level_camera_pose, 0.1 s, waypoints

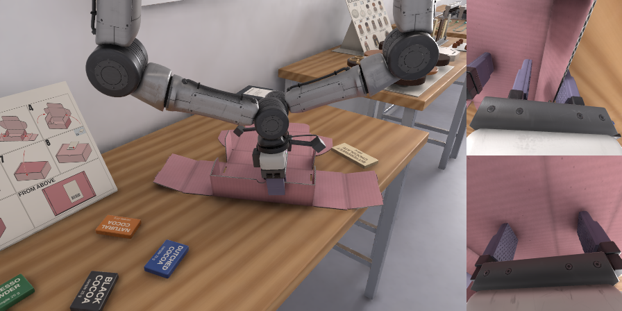R 103 536 882, 0 100 0, 19 0 98, 94. L 98 494 728, 13 99 1, -19 3 -98, 37. Base. Camera 1351, -1 49 87, 100 1 0
R526634471500600500519500598094 L524623432513599501481503402037 B500500500

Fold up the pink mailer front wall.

R526636471500600500519500598094 L524623433515599501481503402026
